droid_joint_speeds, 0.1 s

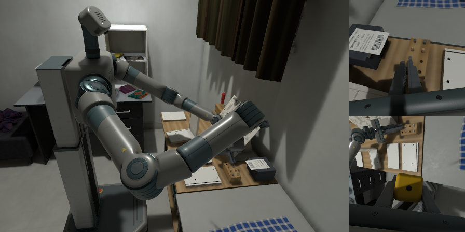R joints 66 66 -44 92 -69 99 -143, 568 -410 391, 0 54 -84, -14 -83 -53, 42. L joints 59 1 -71 44 -94 42 -44, 778 -151 66, 25 -66 -71, -94 -35 0, 6. Torso joints 755. Base. Camera 263 -1051 909, 15 86 -50, 99 -15 4

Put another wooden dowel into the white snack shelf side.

[0.00, 0.00, 0.00, 0.00, 0.00, 0.00, 0.00, 0.75, 0.04, 0.06, -0.04, 0.15, -0.05, 0.02, 0.16, 1.00, 0.001, 0.000, 0.000, 0.00]
